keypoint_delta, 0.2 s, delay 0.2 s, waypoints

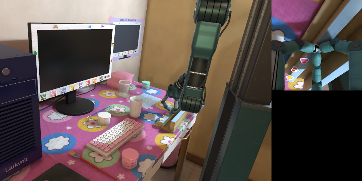R 263 512 1053, 0 100 0, 90 0 -43, 13, tips 0 -15 137, 13 8 136, -13 7 137. Base. Camera 548, 4 36 93, 99 -11 0

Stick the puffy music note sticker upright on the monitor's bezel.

R498451497496496519472500533t500502499i497498498m503498498 B501500500
